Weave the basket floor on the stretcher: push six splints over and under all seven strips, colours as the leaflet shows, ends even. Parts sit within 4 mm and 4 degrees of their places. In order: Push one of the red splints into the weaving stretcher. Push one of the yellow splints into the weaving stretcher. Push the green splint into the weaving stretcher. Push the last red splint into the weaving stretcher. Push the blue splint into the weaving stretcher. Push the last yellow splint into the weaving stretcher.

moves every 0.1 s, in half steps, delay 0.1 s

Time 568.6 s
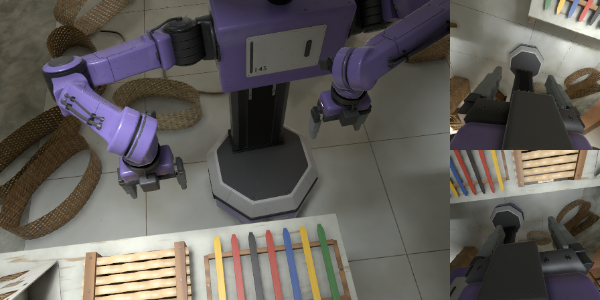C561 R453687333500600500401500483094e402666391 L553698371500600500401500483094e624628413

hold
B495500494
B482500480
R497498504 B466501460
B452502444
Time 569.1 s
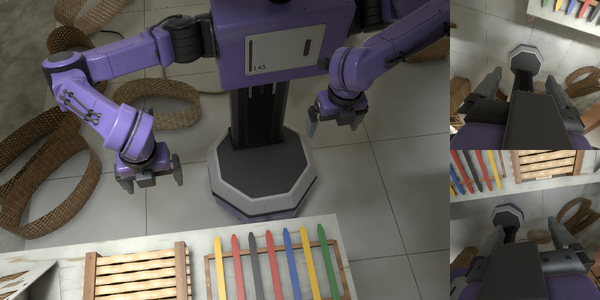C561 R447688341500600501401500488094e399665403 L548698375500600501401500488094e621628415

R491494517 L494494513 B446503436
B447503439
B457502450
B472501469
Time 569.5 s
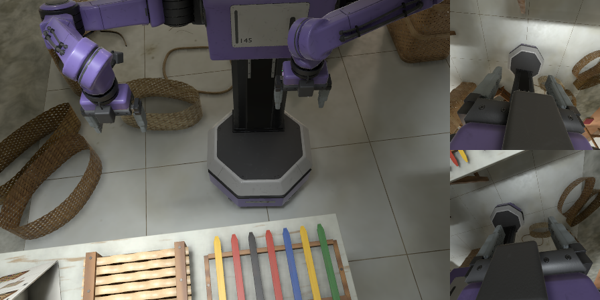C561 R426687379500600499400500505094e389666445 L531697394500600499400500505094e610628419

R506502487
R506504487 L504504490
R504504488
hold
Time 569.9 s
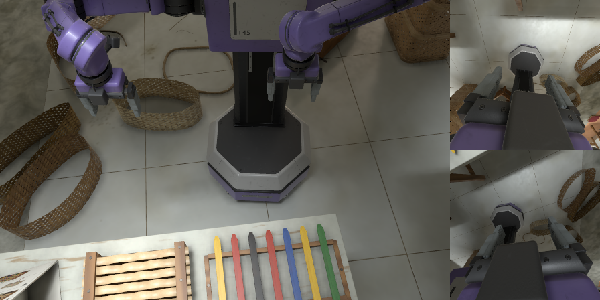C561 R425688381500600500400500507094e389666450 L530698395500600500400500507094e609628420

hold
hold
hold
hold
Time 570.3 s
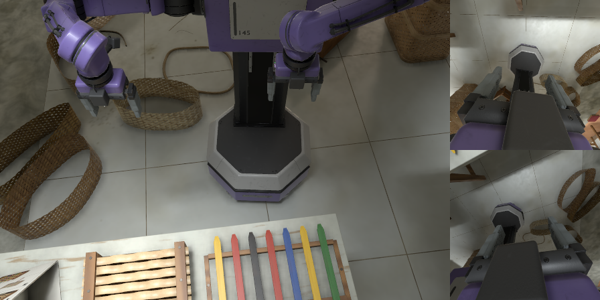C561 R425687382500600500400500507094e389666450 L530697396500600500400500506094e609628420

hold
hold
hold
R500502500 L500502500
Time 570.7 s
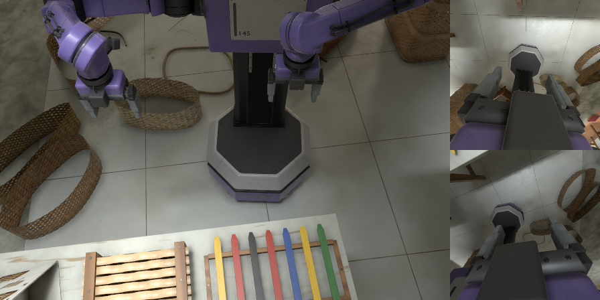C561 R425687382500600500400500507094e389666450 L530697396500600500400500506094e609628420

R500510500e500510500 L500510500e500510500
R500524500e500524500 L500524500e500524500
R500538500e500540500 L500538500e500540500
R500552500e500550500 L500552500e500550498
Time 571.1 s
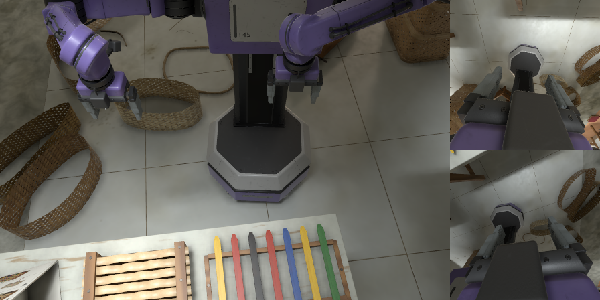C561 R425691382500600500400500507094e389669450 L530701396500600500400500506094e609631420

R500562500e500556502 L500562500e501554496
R500562500e498556502 L500562500e501554496
R500554500e500552502 L500554500e500550500
R500550500e500550500 L500552500e500550500
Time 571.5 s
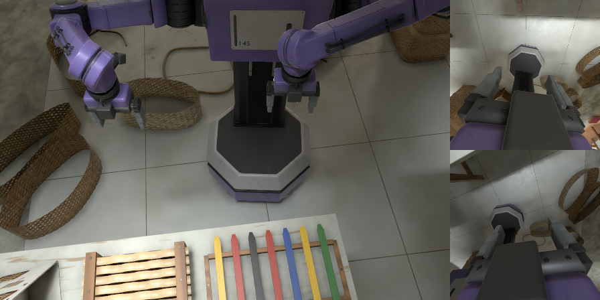C561 R425700382500600500400500507094e389676450 L530710396500600500400500506094e609638419

R502548500e500550500 L502548500e500550502
R502550500e500550500 L502550500e500552500
R500552500e500552500 L500552500e500552500
R500552500e500552500 L500552500e500552500
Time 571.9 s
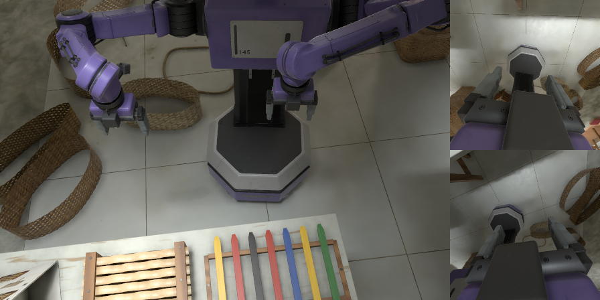C561 R425710382500600500400500507094e389687450 L530720396500600500400500506094e609649419

R500550500e500552500 L500552502e500552500
R500550500e500552500 L500550502e500552500
R500550500e500552500 L500550500e500552500
R500548500e500550500 L500548500e500552502
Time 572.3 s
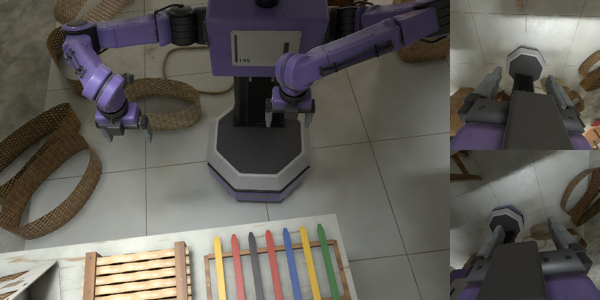C561 R425718382500600500400500507094e389694450 L530728396500600500400500506094e609656419

R500540500e502548498 L500540500e501550504
R500526500e502534498 L500526500e501536504
hold
hold
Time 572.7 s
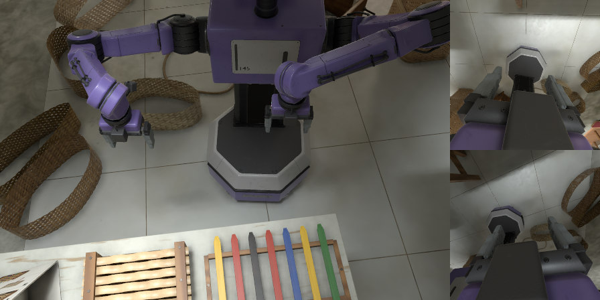C561 R425725382500600500400500507094e389703450 L530735396500600500400500506094e609666420

hold
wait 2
L512502498500498500500
L531500495500496500500
L563500488500492500500
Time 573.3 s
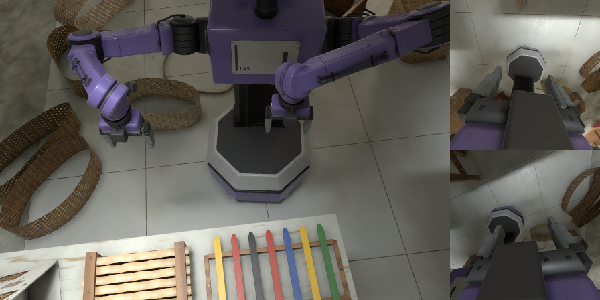C561 R425725382500600500400500507094e389703450 L531735396500600500400500506094e611666420

L590500481500488500500
L611500476500484500500
L624500474500482500500
L630500473500482498500
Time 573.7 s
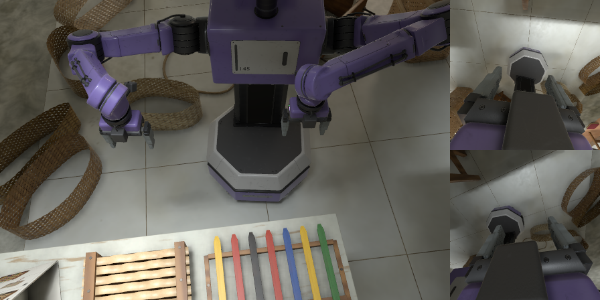C561 R425725382500600500400500507094e389703450 L547735392499600500400499498094e625671428

L632500471500482498500
L632500471500480498500e578568554
L632500471500480498500e573584547
L626500474500482498500e564590539
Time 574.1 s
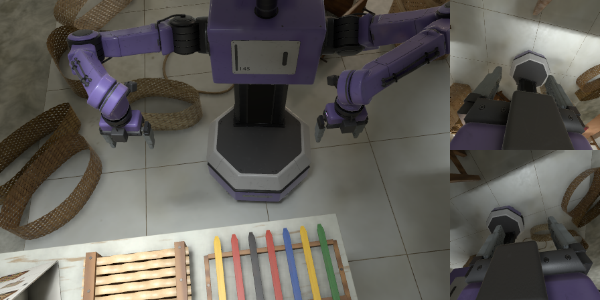C561 R425725382500600500400500507094e389703450 L570735387499600500401499487094e640683438

L616500475500484498500e549580534
L588500480501488496500e532554528
L561500488501490496500
L532500493
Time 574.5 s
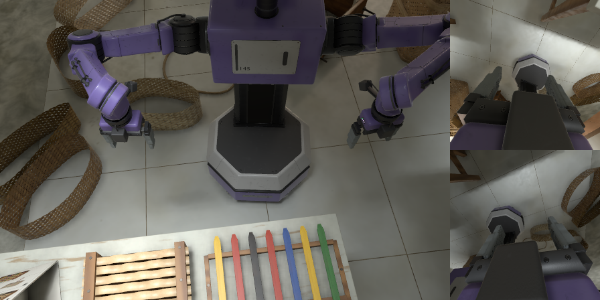C561 R425725382500600500400500507094e389703450 L588735384499600500402499478094e647694443

hold
L504500499
hold
hold
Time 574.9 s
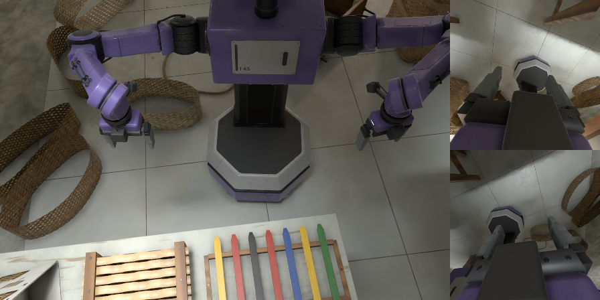C561 R425725382500600500400500507094e389703450 L591735383500600500403500477094e647695444

hold
R500500498
R497502491495496503500
R495502481490492509500
R493502468486486514500
R491502456481480517500
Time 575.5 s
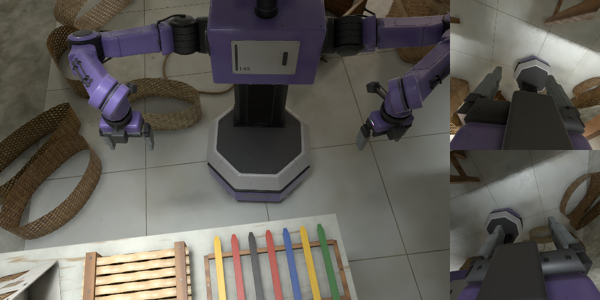C561 R424725379496600495400496503094e389703449 L591735383500600500403500477094e647695444

R491500442474474520500
R491496430469468525500
R493490418465464531500
R501482407460458534500
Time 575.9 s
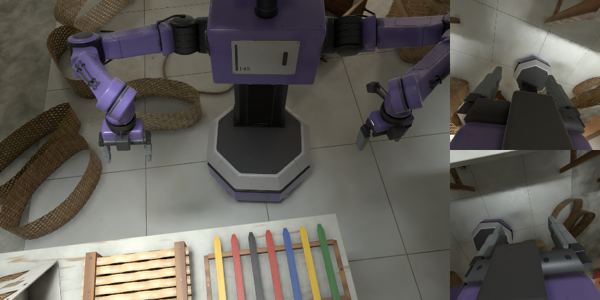C561 R423725368485596477403481487094e390703447 L591735383500600500403500477094e647695444

R511472396455452539500
R525460389450444542500
R539448385446438546500
R558436384443434549500
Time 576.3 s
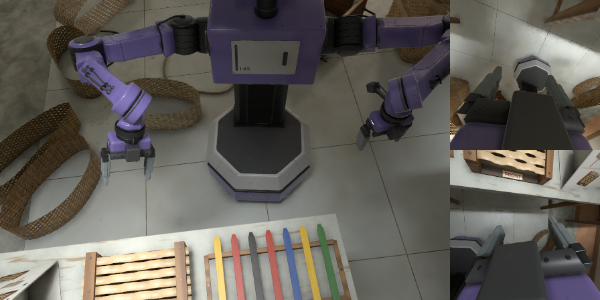C561 R426719349475580446418453467094e392702442 L591735383500600500403500477094e647695444

R578422385440430555500
R599408391437426561500
R620394402434422566500e517494470 L500500500
R639384420429420575500e519494469
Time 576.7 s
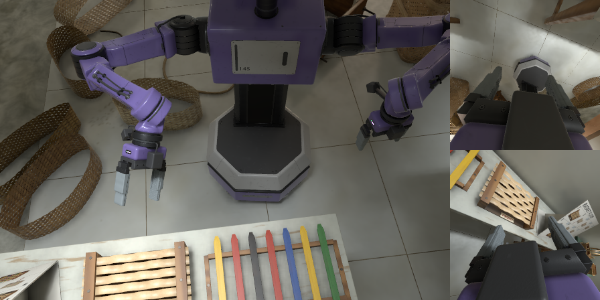C561 R441704329484547413457417463094e395702436 L591735383500600500403500477094e647695444

R654376438425420587500e521488469
R669376459421422600500e526486466
R680380481416426614500
R688398503410430627500
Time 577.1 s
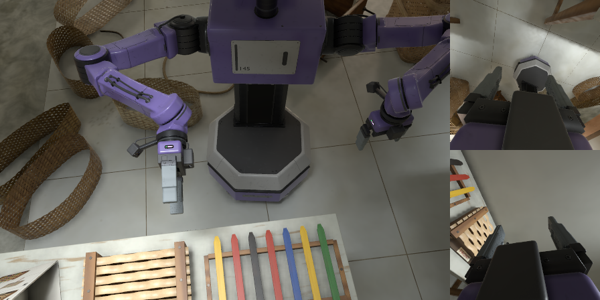C561 R469683321515502401522402501094e400699430 L591735383500600500403500477094e647695444

R692424526404436638500
R689460544401440646500
R682500554398444651500
R666544560398448653500
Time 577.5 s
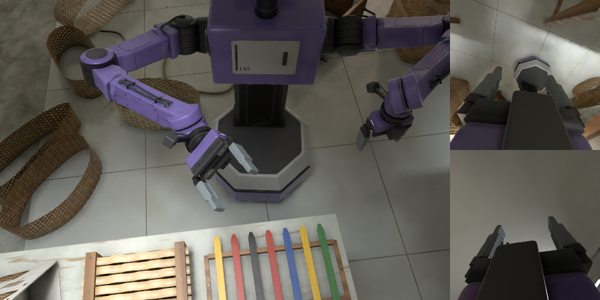C561 R502673326559482422571467562094e407695424 L591735383500600500403500477094e647695444

R642584560400448654500
R611616553404448650500
R572638540409450647500e544464481
R535650524415450644500e544470481
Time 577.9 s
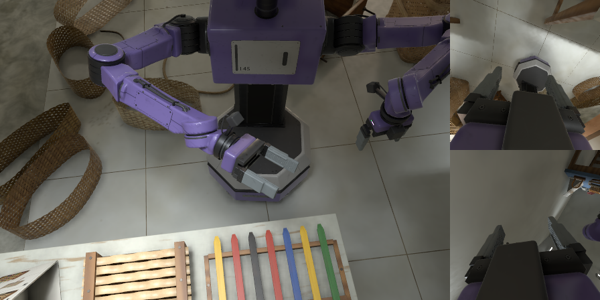C561 R523688335584506446542555572094e413689421 L591735383500600500403500477094e647695444

R497652508422452639500e541472485
R465640492433454635500e542468489
R438622482443458626500e540468492
R419598472450462619500e537470494
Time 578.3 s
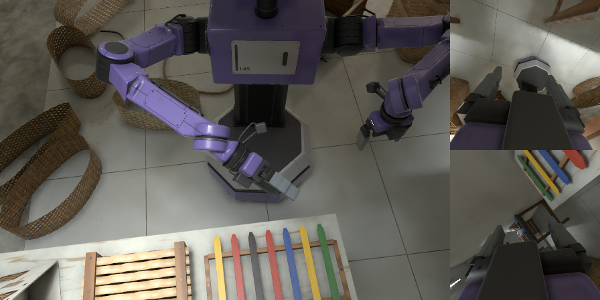C561 R521716336569557456452582531094e422683418 L591735383500600500403500477094e647695444

R408576467457466611500e535472496
R405554464465470602500e533474495
R407534464473476591500e531478497
R414518468477482579500e527480498
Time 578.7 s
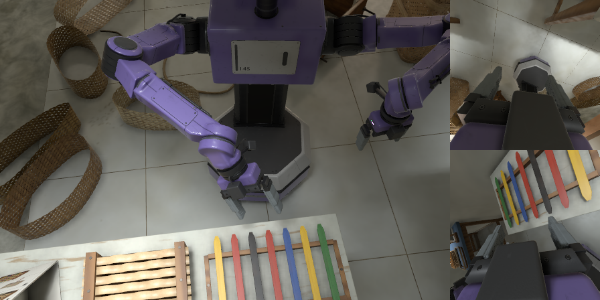C561 R504727329534579450408540501094e427679417 L591735383500600500403500477094e647695444

R426506471483486566500e522484500
R439500478487490553500e518486499
R456496485491492539500e514490500
R473496491494496525500
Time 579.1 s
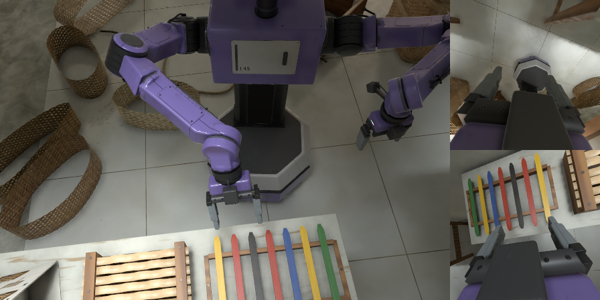C561 R493728325510582444401505491094e430676417 L591735383500600500403500477094e647695444

R487496496
hold
hold
hold
R500508498500500500460
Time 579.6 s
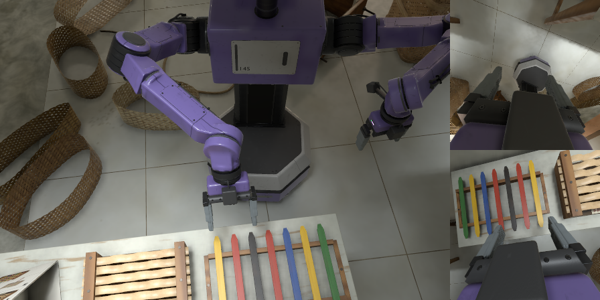C561 R491728324505582443400500490094e431676417 L591735383500600500403500477094e647695444

R500518498500500500460
R501536494500500500460
R501550492500500500483
R502562490
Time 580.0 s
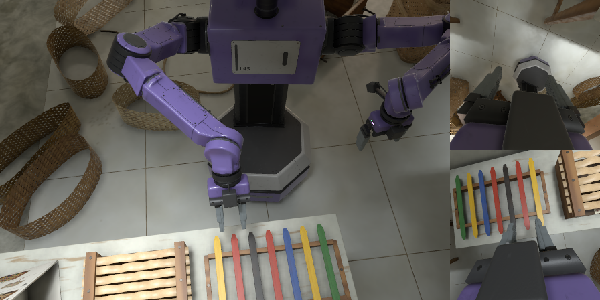C561 R491733323505582443400500490038e431677416 L591735383500600500403500477094e647695444

R500564490e501526482
R500564490
R500564490
R500564490
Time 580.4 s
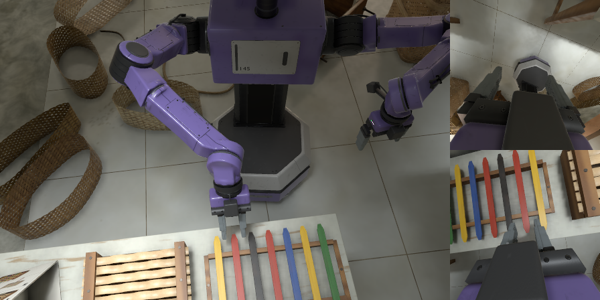C561 R491744321505582443400500490038e432681413 L591735383500600500403500477094e647695444

R501560492
R501548494
R501534494
R498518498
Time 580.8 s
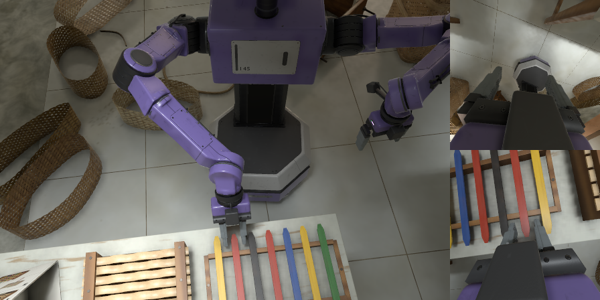C561 R491753320505582443400499490038e433684410 L591735383500600500403500477094e647695444

hold
R500500500
hold
hold
R500500500500500500463
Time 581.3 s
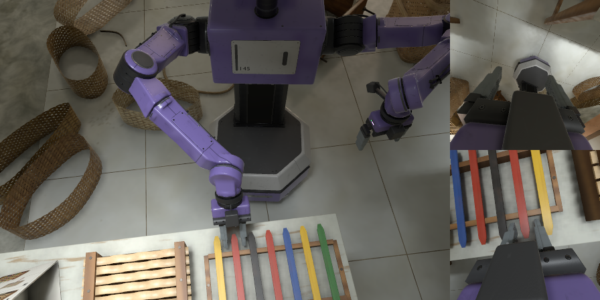C561 R491754320505582443400500490038e434685410 L591735383500600500403500477094e647695444

hold
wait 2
R500498500
R499486504e491502503
R499470508
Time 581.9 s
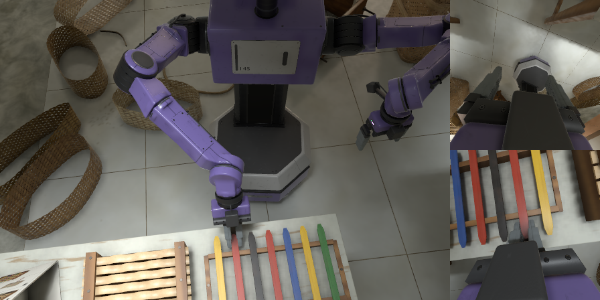C561 R491754320505582443400500490017e433685410 L591735383500600500403500477094e647695444

R493444517
R485424530
R467422551
R448438570e431466562
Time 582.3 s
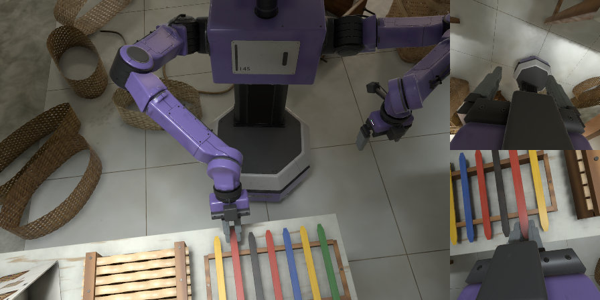C561 R490744323505582442400500490017e429679415 L591735383500600500403500477094e647695444

R427466587e411482572
R414486593e404496579
R409500598e402508587
R407504598e403520593
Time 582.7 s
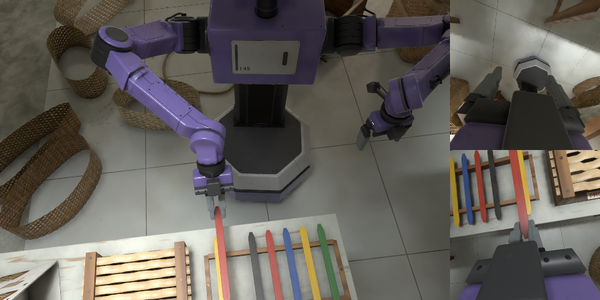C561 R477738338506581442400500490017e413677429 L591735383500600500403500477094e647695444

R408504600e404534600
R407504598e410548605
R409504598e413568609
R409504598
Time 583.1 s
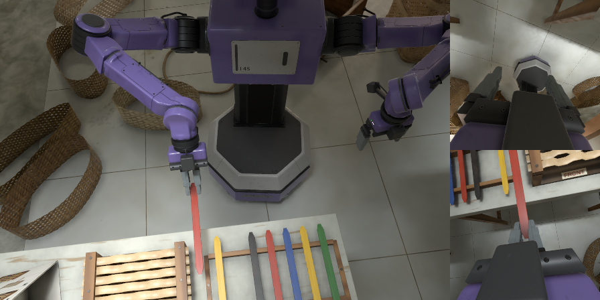C561 R461738355506581442400500490017e396685447 L591735383500600500403500477094e647695444

R414506593
R421510584
R440526557
R461542530
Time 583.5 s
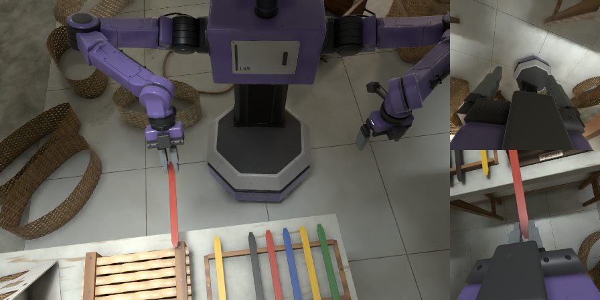C561 R446739371506581442401500490017e386705465 L591735383500600500403500477094e647695444

R479548505
R493542493
R499524492
hold
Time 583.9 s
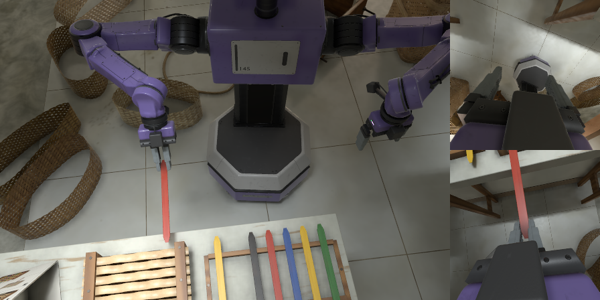C561 R443746372505582443400500490017e385710467 L591735383500600500403500477094e647695444

R500502500500500498500
hold
hold
R499498492
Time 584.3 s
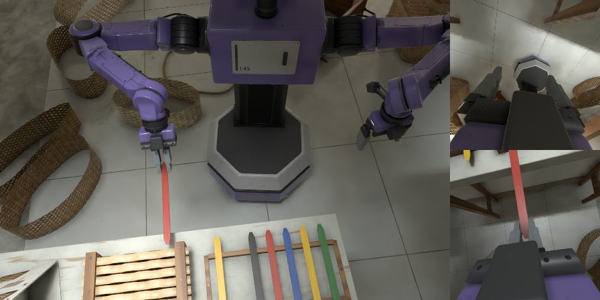C561 R443747372506582443400500490017e385710466 L591735383500600500403500477094e647695444

R501498484
R502498478
R504500476
R502496478
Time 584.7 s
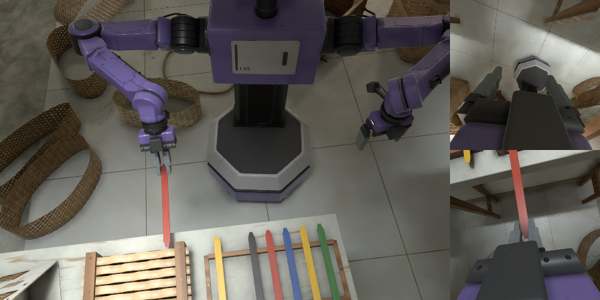C561 R443747369506582443400500490017e386706464 L591735383500600500403500477094e647695444

R502492478
R501490480
R502494478
R502498474
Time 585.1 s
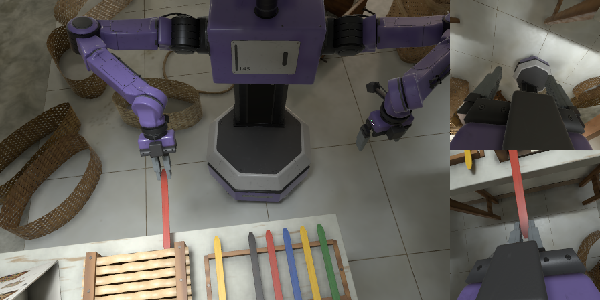C561 R443746365506582443400500490017e387701461 L591735383500600500403500477094e647695444

R503500468
R504500462
R506500454
R505502444
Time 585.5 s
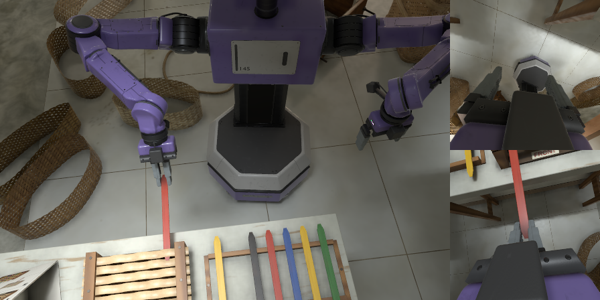C561 R444746359506582443400500490017e389696456 L591735383500600500403500477094e647695444

R505502434
R507502424e530470440
R508500416
R509500410498500500500
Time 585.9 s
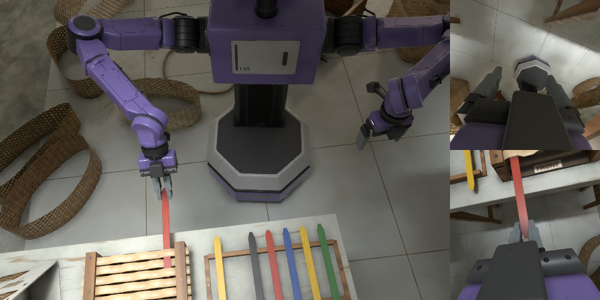C561 R445746348506582444400500490017e395689445 L591735383500600500403500477094e647695444

R507500406
R507498408
R506498414
R505498424e537504445
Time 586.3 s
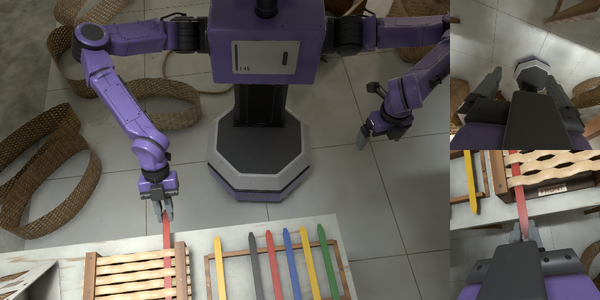C561 R446746332506582444400500490017e403686433 L591735383500600500403500477094e647695444

R505498436e532508453
R504500450e526508464
R502500464e520504475
R502500476e513504484
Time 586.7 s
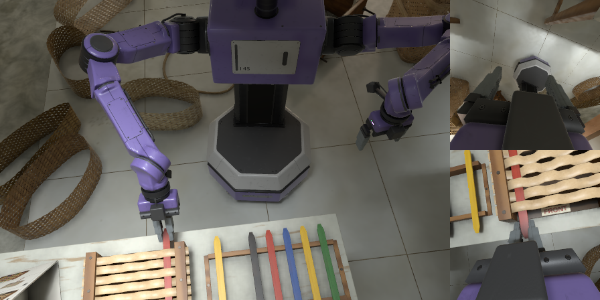C561 R448746321506582443400501490017e408687426 L591735383500600500403500477094e647695444

R498500486
R499500492
hold
hold
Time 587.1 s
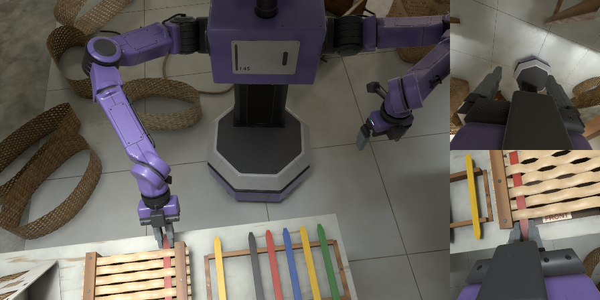C561 R448746318506582443400500490017e409688425 L591735383500600500403500477094e647695444

hold
R500500500500500500510
R500500500500500500503
R502498500500500500500
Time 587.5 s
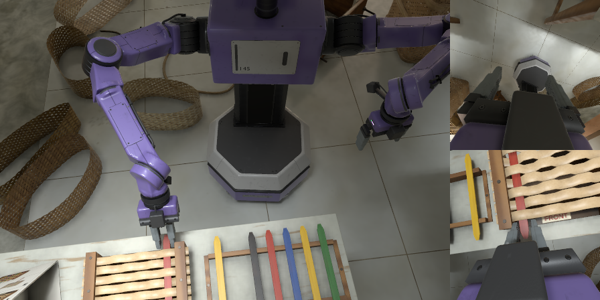C561 R447746318506582443400500490022e409688425 L591735383500600500403500477094e647695444

R502488500
R502472500
R506452503
R517440505
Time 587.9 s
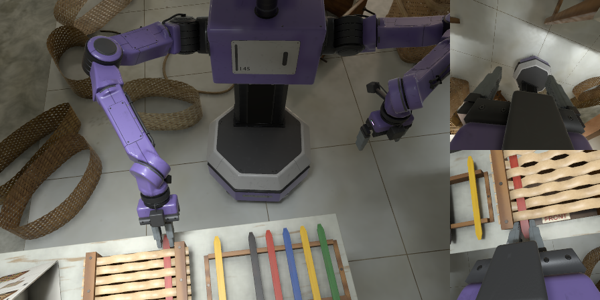C561 R448742318506582443400500490020e410686425 L591735383500600500403500477094e647695444

R547448512
R576470517500500500518e528474490
R604494521e539474482
R616510521e547478475
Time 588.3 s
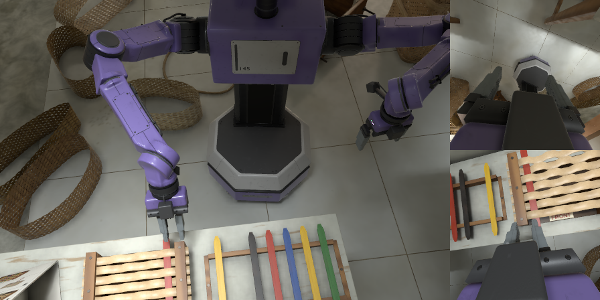C561 R459736321506582443400500490038e414681424 L591735383500600500403500477094e647695444

R613530517e554482468
R598546510e552492466
R570550504e541500470
R544538501e528504478
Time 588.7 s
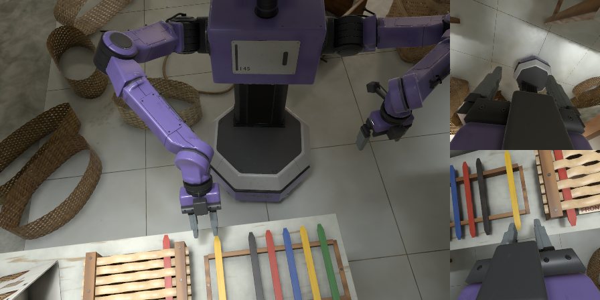C561 R477742323505582443400500491038e423679419 L591735383500600500403500477094e647695444

R522522500
hold
hold
hold
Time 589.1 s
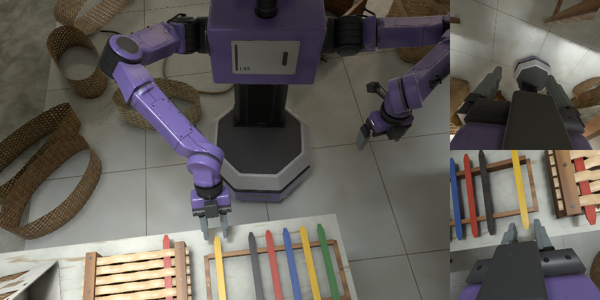C561 R479745323506582443400500490038e425679417 L591735383500600500403500477094e647695444

R499508496
R499516492
R501532484
R501542480
R503544480
